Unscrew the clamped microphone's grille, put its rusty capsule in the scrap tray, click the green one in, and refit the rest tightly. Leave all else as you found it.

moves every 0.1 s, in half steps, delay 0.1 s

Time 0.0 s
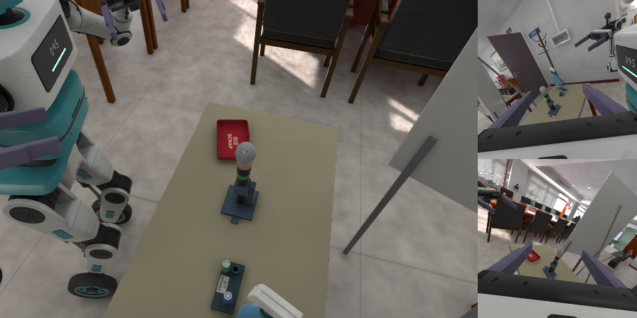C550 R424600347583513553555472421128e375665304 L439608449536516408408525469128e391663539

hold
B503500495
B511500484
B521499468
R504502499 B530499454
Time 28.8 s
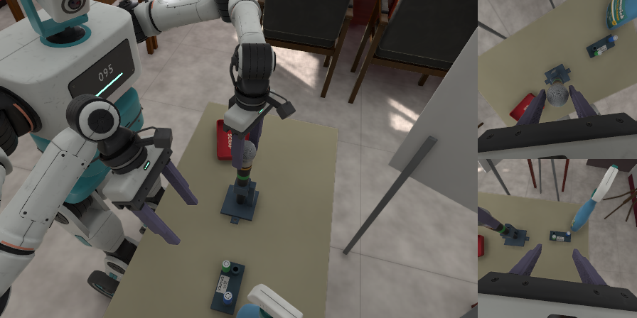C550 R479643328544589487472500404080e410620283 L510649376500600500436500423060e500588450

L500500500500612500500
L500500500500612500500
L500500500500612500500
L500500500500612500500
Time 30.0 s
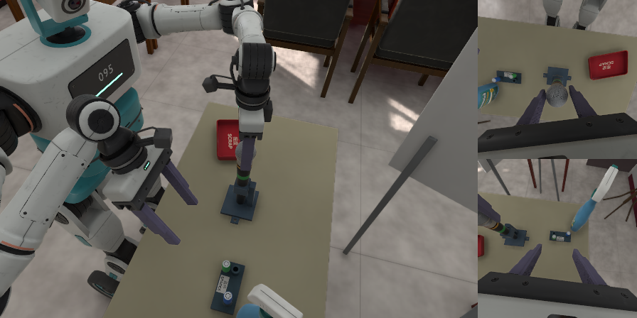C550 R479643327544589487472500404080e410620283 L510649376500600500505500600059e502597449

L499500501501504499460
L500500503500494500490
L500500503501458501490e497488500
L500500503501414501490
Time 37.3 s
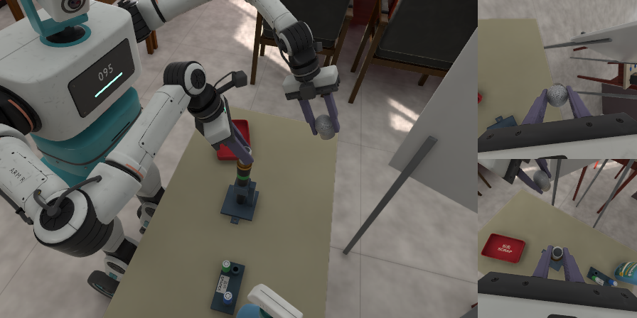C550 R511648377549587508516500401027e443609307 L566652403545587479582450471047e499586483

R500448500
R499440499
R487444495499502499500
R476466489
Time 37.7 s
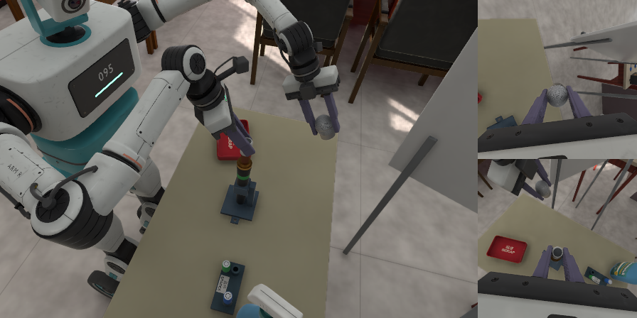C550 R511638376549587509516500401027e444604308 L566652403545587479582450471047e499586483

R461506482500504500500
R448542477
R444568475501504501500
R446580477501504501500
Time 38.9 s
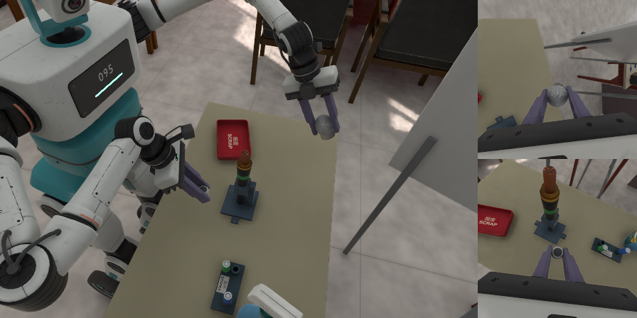C550 R485680365550586505509500400027e424628291 L566652403545587479582450471047e499586483

R492578497
R496558498
R499540499
R500528500
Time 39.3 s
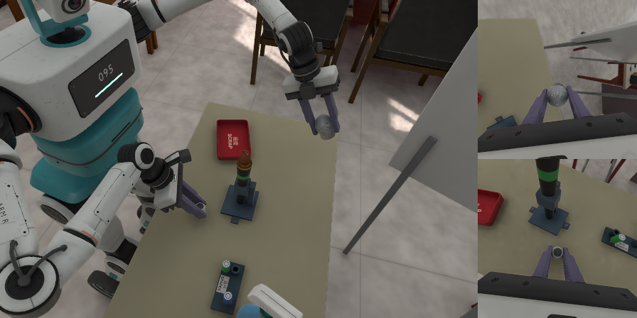C550 R483696365550586505509500400027e421636292 L566652403545587479582450471047e499586483

R500514500
R497512500500500503500
hold
hold
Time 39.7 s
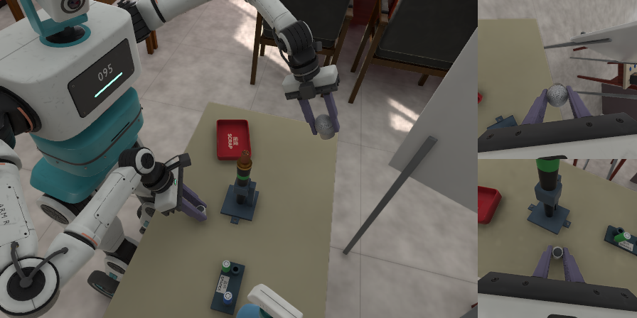C550 R484697365551586505509500400027e421637292 L566652403546586479582450471047e499586483

R499506499
R499502499500500503518
hold
hold
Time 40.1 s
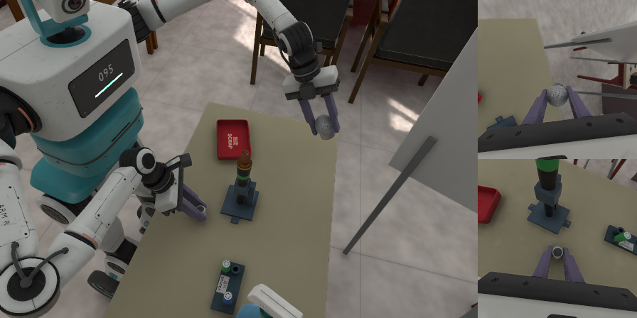C550 R484697365550586505509501400027e421637292 L566652403545587479582450471047e499586483

hold
R500500500
hold
R501496501
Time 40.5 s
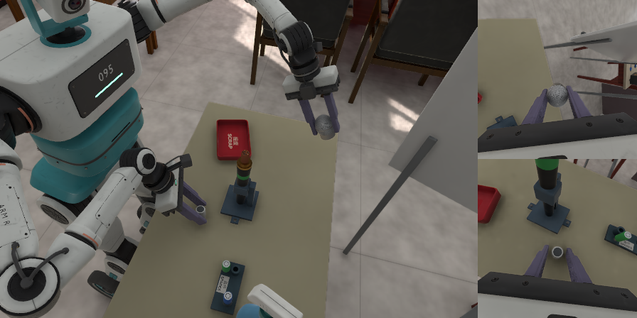C550 R484697365550586505509500400045e421637292 L566652403545587479582450471047e499586483

R500482500
R500464500
R504440502e514462498
R510418505500500500503
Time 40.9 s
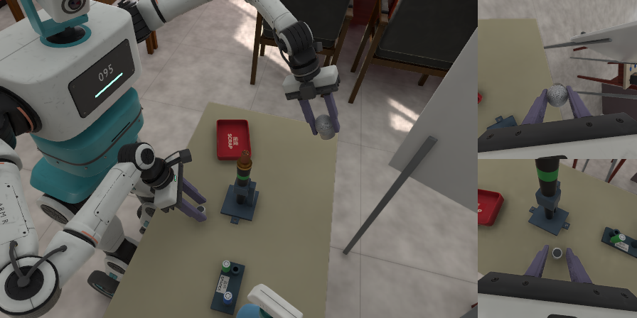C550 R484692365550586505509500400045e422635291 L566652403546587479582450471047e499586483

R518406508500498500500
R528404512500498500504
R536404515500498500500
R542404519500496500500
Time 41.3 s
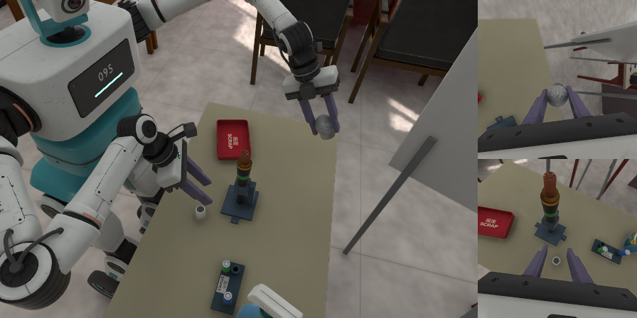C550 R488671367550586505510500400049e427624292 L566652403546587479582450471047e499586483

R546406520e539444527
R549410520500496500503e536442532
R552412520500496500500
R553414522500496500500
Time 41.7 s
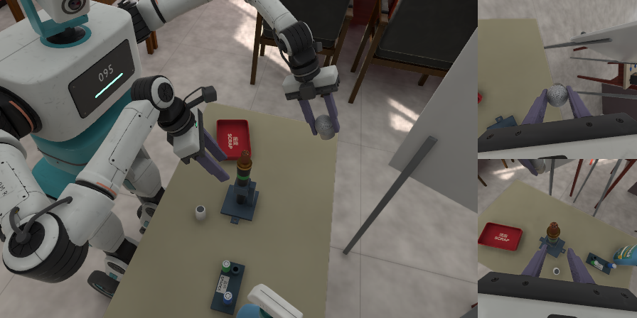C550 R498651371550587506513500401052e435612298 L566652403545587479582450471047e499586483

R553424522
R550440522501496499500
R536470515
R524496508
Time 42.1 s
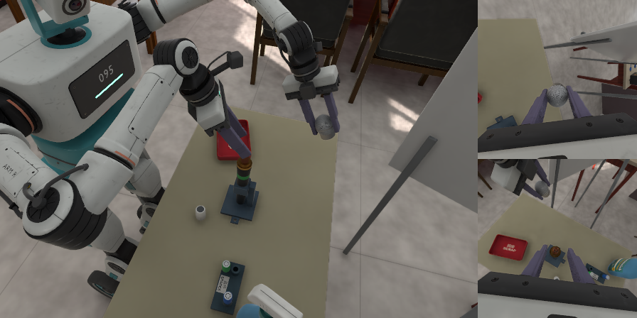C550 R510636376549587508516501401052e443603308 L566652403546587479582450471047e499586483

R513506505499500499500
hold
hold
hold
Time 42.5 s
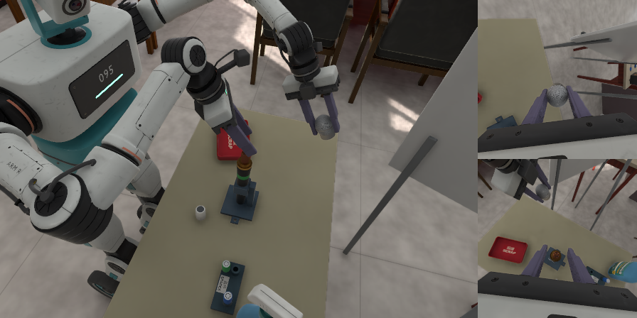C550 R511637377549587508516500401052e444603309 L566652403545587479582450471047e499586483

R499512499
R500526500501500499489
R500538500
R499542499500498500480
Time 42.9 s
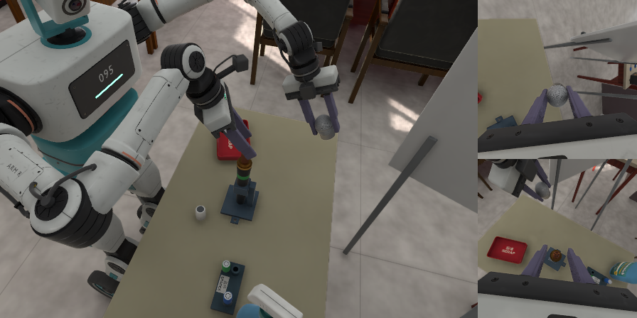C550 R511641377550586508516501401052e443606308 L566652403545587479582450471047e499586483

R500536500
R500528500
R500516500
hold
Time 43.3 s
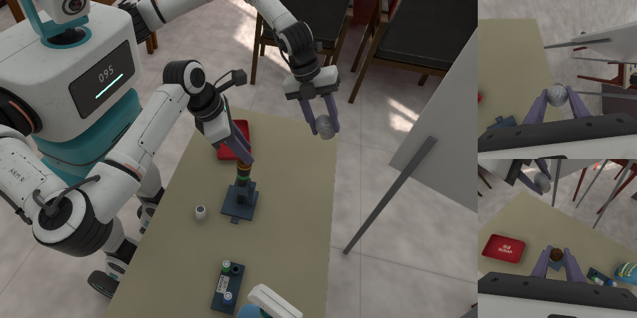C550 R511647376550586509517500401032e443609307 L566652403545587479582450471047e499586483

hold
R500500500500500500468
hold
hold
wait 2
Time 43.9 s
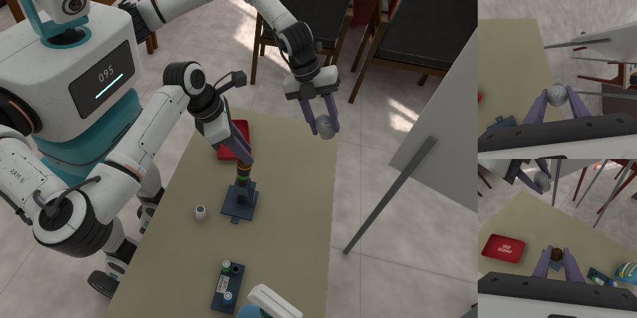C550 R511648377550586509517500401020e443609307 L566652403545587479582450471047e499586483

hold
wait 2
R500490500
R500480500
R500468500
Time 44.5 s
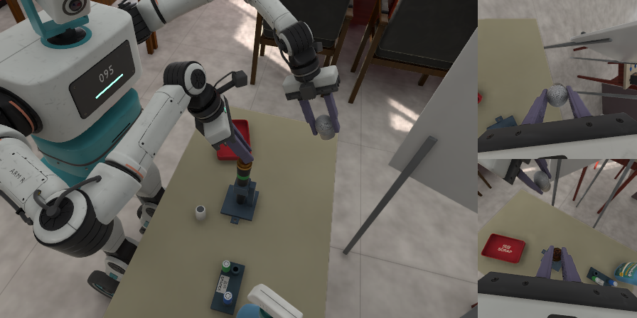C550 R511648377549587509517500401019e443609307 L566652403545587479582450471047e499586483

R500456500
R500450500
R496474501
R500478503
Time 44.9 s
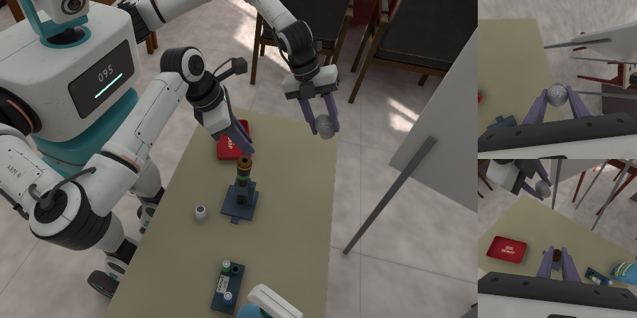C550 R511640377550586509517500401019e443606308 L566651403546586479582450471047e499586483

R498478510
R494490535499494501500
R492510562500486500500
R491532582500482500500
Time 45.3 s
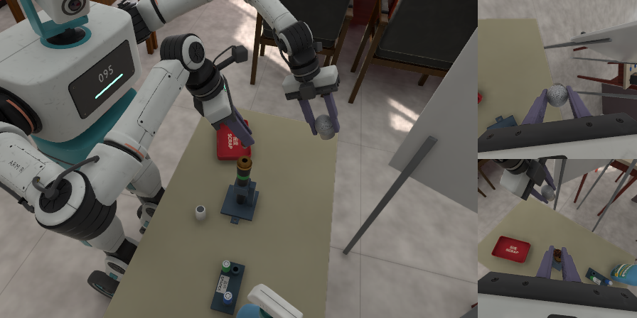C550 R511637382549586510520500402019e445603310 L566652403546587479582450471047e499586483

R490550592500480500500
R488560593500480500500
R487564589500482500500
R488568584500482500500
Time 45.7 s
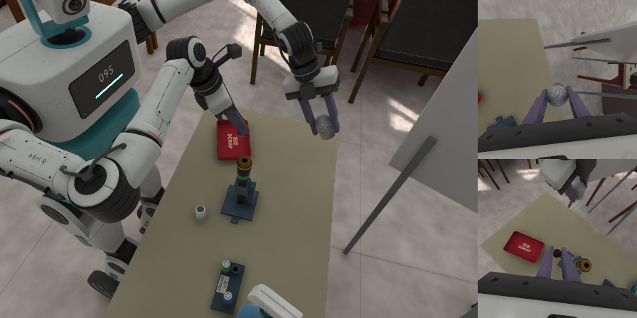C550 R508648402547587517534500406019e451607320 L566652403545587479582450471047e499586483

R490572583501482499500
R490576577503484500500
R490578572501484499500
R491582563501486499500
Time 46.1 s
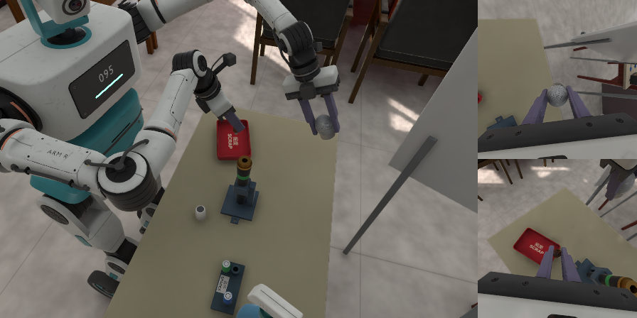C550 R506664419545587523545500411019e456615330 L566652403545587479582450471047e499586483

R494580552500488500500
R496564531
R498544515
R497522506501498499500
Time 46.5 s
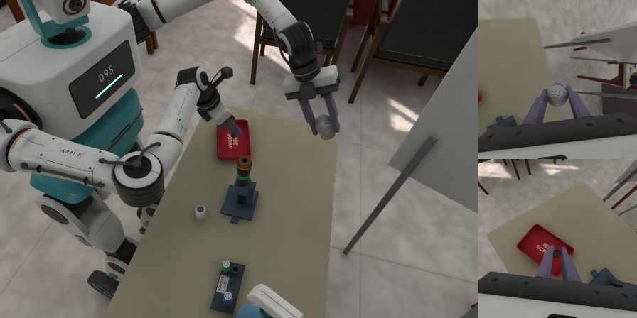C550 R505680429543586526551500414019e458623338 L566652403545587479582450471047e499586483

hold
hold
hold
R501512499
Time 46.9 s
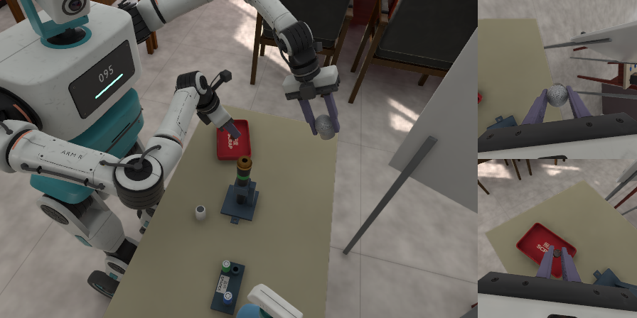C550 R505681429543586527552500415019e458625338 L566652403545587479582450471047e499586483

R501526499
R500538500
R500540500499500501500
R500536500
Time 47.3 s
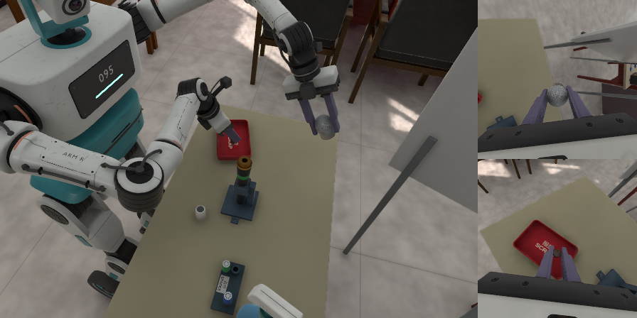C550 R505687429543586526552500415019e458628338 L566652403545587479582450471047e499586483

R500530500500500500517
R500518500
hold
hold
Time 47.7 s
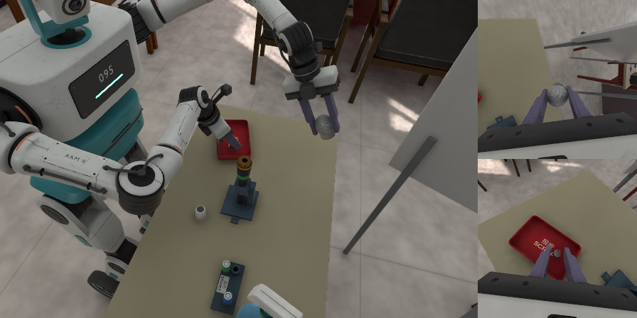C550 R505693429543586526552500415036e457631338 L566652403545587479582450471047e499586483

hold
hold
hold
hold
hold
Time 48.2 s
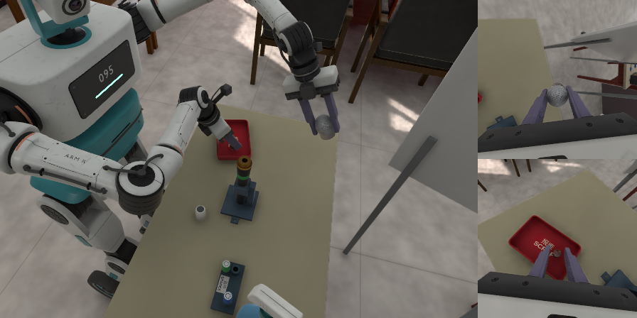C550 R505693429543586526552500415036e457631338 L566652403545587479582450471047e499586483

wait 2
R500482500
R500462500
R500436497500502500500
R499416493
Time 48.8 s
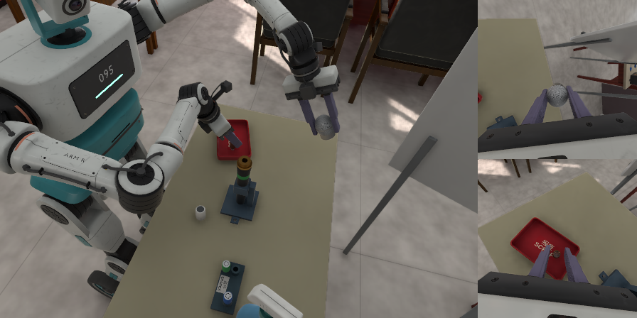C550 R505689429543586526552500415036e457629338 L566652403545587479582450471047e499586483

R499404484499504501500
R500400473499506501503e501440486
R500404459500510503500e497444473
R499412443500512503506e489452461
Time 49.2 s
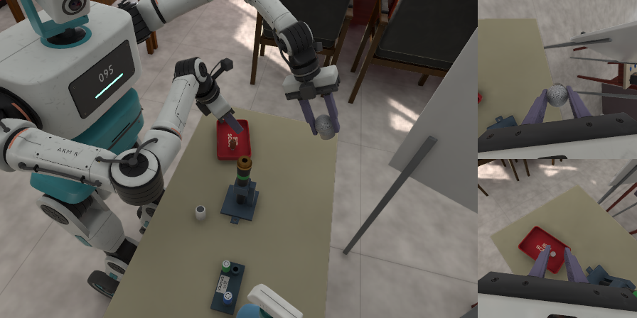C550 R505668426544587525549500413036e458618336 L566652403545587479582450471047e499586483

R498426428500514503500
R499436416499518501509
R498450407499522501500
R497462399500524503500
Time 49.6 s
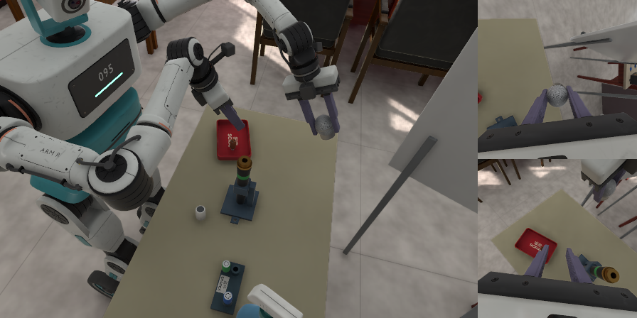C550 R504651410545587520540501408045e455609326 L566652403545587479582450471047e499586483

R498476395500524503500
R498486392499524501505
R497498391497524503500
R497504391499524501500
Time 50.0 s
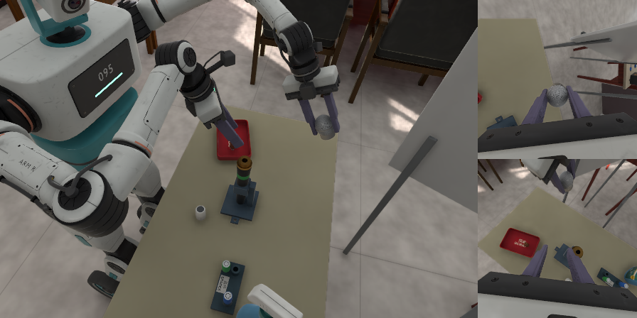C550 R504645388547588512522501403050e447607312 L566652403545587479582450471047e499586483

R498512392497524500500
R498520392497524500500
R495530395500524500500
R497536397499522499503
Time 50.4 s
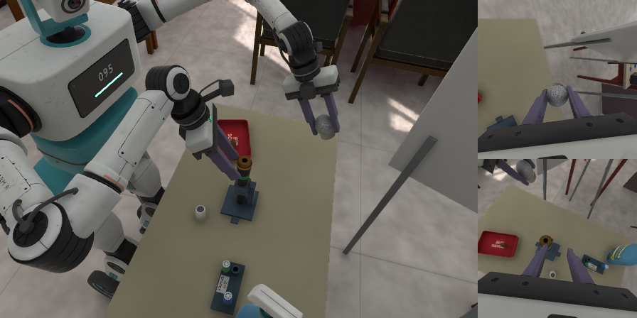C550 R504648364548588502505500400050e436609299 L566652403545587479582450471047e499586483

R497542399499522499500
R498548404499522499500
R496560411499520499500
R497568418500518497500
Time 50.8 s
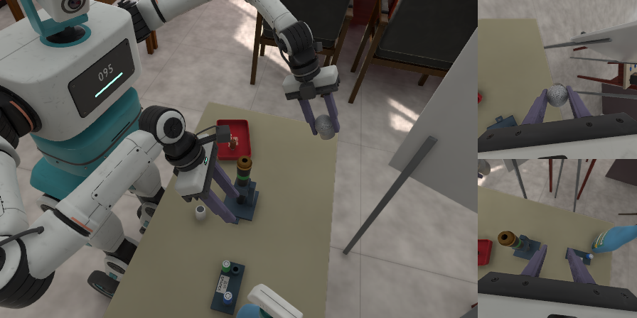C550 R503657342548587494488500401053e424615289 L566652403545587479582450471047e499586483

R498574433500514497500
R498576450499512499500
R500562470e479520492
R501542486
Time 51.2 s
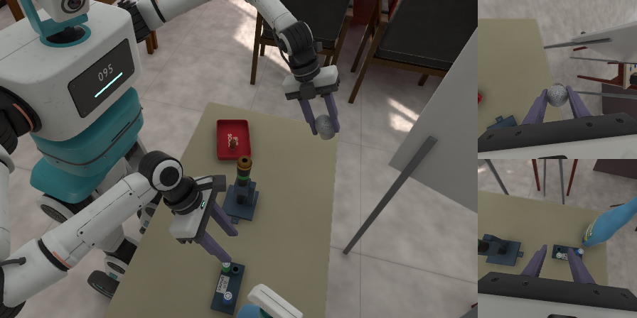C550 R502673327549587489476500403053e414623285 L566652403545587479582450471047e499586483

R500520494
R499506499
hold
hold
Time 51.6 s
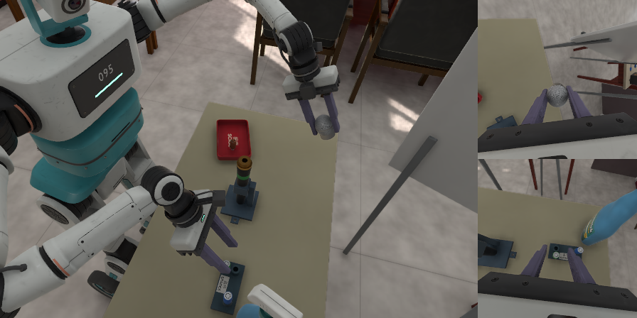C550 R502678325549587488476500403053e412625284 L566652403545587479582450471047e499586483

R501512501500502500500
R501526501500502500487
R500538500
R500542500500500500478
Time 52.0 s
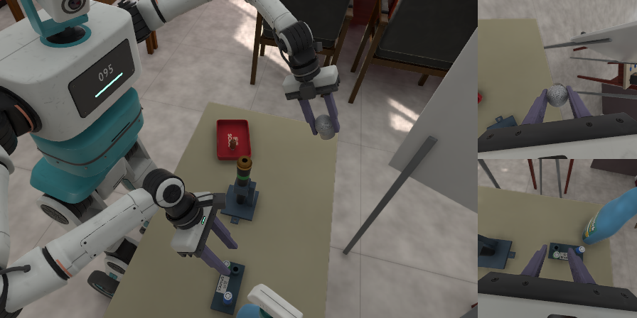C550 R503682325548587487475500403053e413626285 L566652403545587479582450471047e499586483

R500538500
R500528500
R500514500
hold
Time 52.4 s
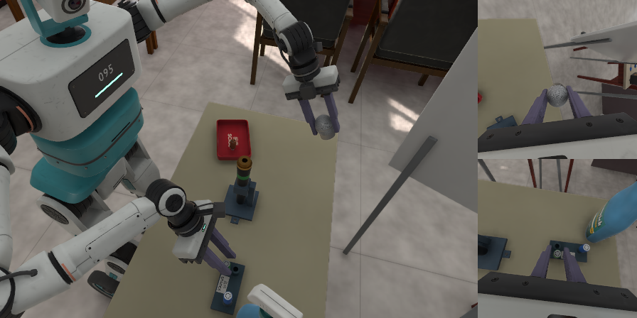C550 R503689325548587487475500403031e412630285 L566652403545587479582450471047e499586483

R500502500
R500500500500498500469
hold
hold
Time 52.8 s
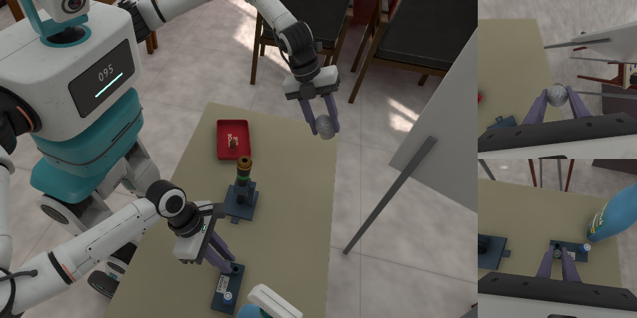C550 R503690325548587488475500403019e412630285 L566652403545587479582450471047e499586483

hold
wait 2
R500484500
R500464500
R501442507
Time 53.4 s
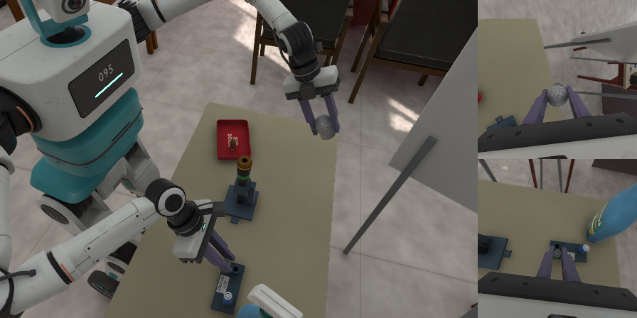C550 R503686325549587488476500403019e412628285 L566652403545587479582450471047e499586483

R504426516500498500500e513466499
R506416536500492500500e524460505
R509412551500488500500e536462513
R512416566500486503500e550462522
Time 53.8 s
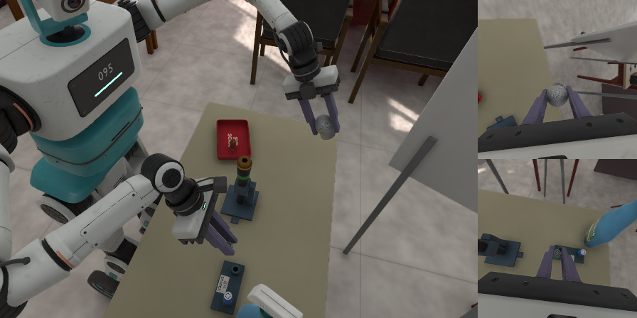C550 R504671331549586490479500402019e415623285 L566652403546587479582450471047e499585483

R514422571500484503500
R514426577500482500500
R514428580500482500500
R517432583500482500500
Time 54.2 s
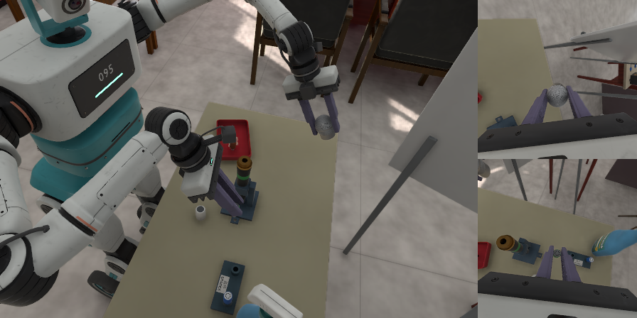C550 R506654346549587496492500400019e426615291 L566652403545587479582450471047e499586483

R517436586501480499500
R517442588501478499500
R517448588501480499500
R516470578501482499500
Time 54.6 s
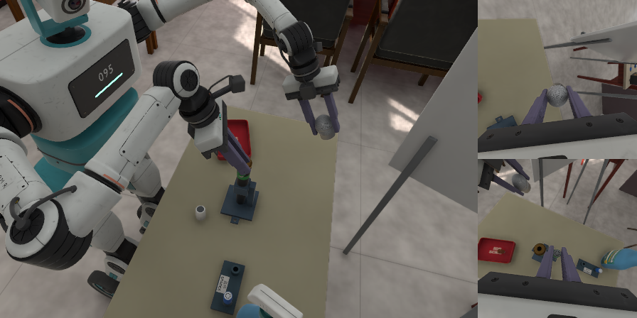C550 R510640365549587503507500400019e438607301 L566652403546587479582450471047e499586483

R512492560500486497500
R507512534500492497500
R502522514
R500518503
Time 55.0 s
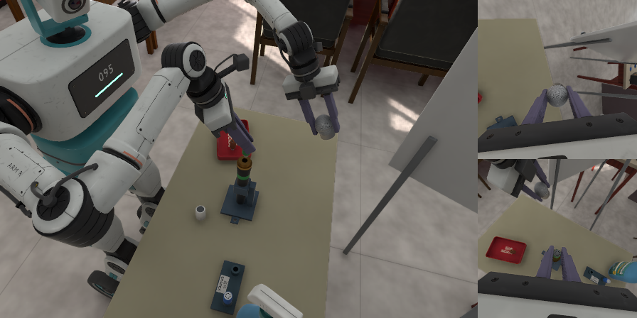C550 R512639377550586507515500401019e444605308 L566652403545587479582450471047e499586483

hold
hold
hold
R499512499
R499522499
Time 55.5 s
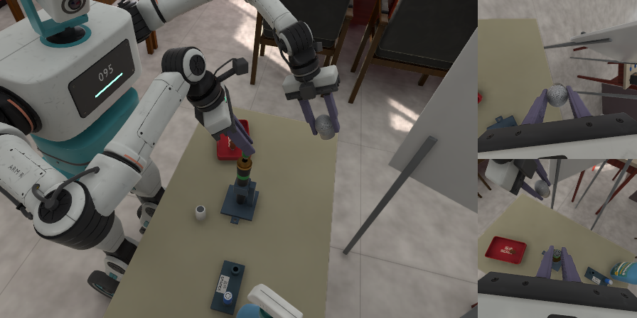C550 R512641377550586508516500401019e444606308 L566652403545587479582450471047e499586483

R500526500
R500526500
R500534500
R501538499
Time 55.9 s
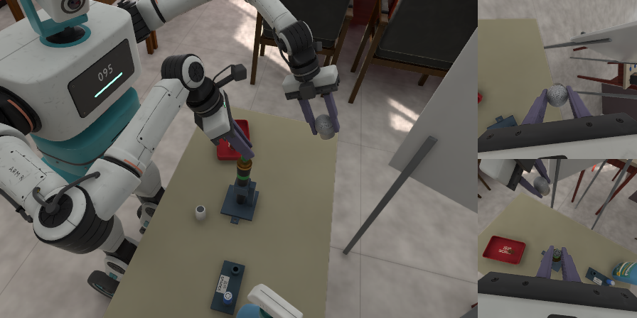C550 R512645377551586508515500401019e444608307 L566651404546586479582450471047e499586483

R499546499
R499554499
hold
hold
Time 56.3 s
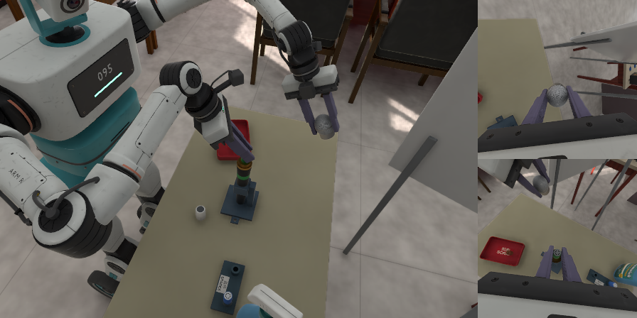C550 R512647377553584508515500401020e443610306 L566651404546586479582450471047e499586483

hold
R499528499
R499518499
R499506499
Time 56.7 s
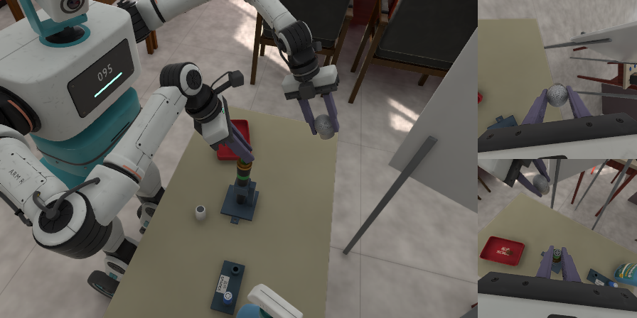C550 R512647377553585508515500401019e443611306 L566652404546586479582450471047e499586483

R499498499
R497496500
hold
hold
R500500500500500500500
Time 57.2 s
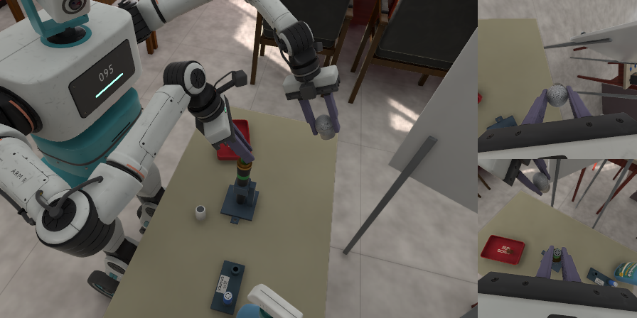C550 R512647377551586508515500401019e444610307 L566652403545587479582450471047e499586483

hold
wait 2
R499500499500500500519
hold
hold
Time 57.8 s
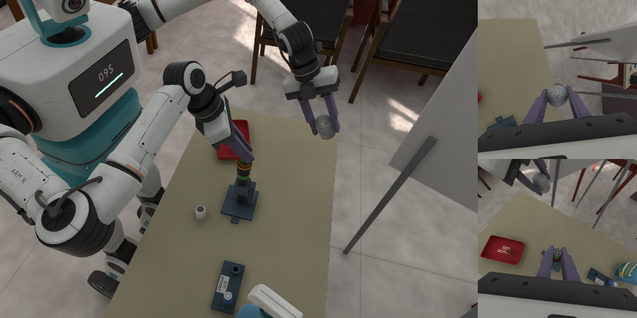C550 R512647377551586508515500401019e443610307 L566652403545587479582450471047e499586483

hold
hold
hold
R499492501
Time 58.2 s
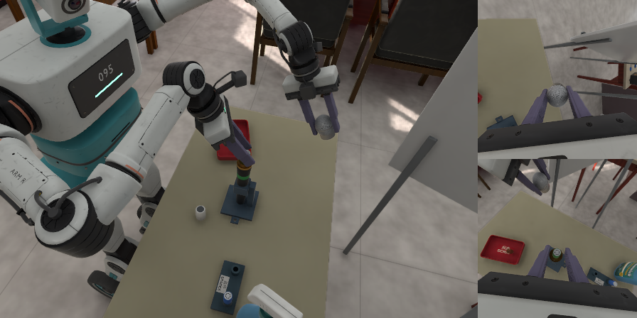C550 R512647376551586508515500401038e443610307 L566652403545587479582450471047e499586483

R499476501500500503500
R497462500
R494458497500500500503
R483472491500500500508
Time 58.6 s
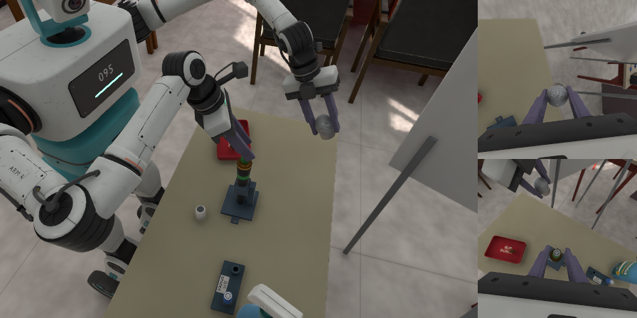C550 R511642377550586508516500401038e444607308 L566652403545587479582450471047e499586483

R467504485500502500500
R451538480500504500514
R441564475500504500500
R441578475500504500504
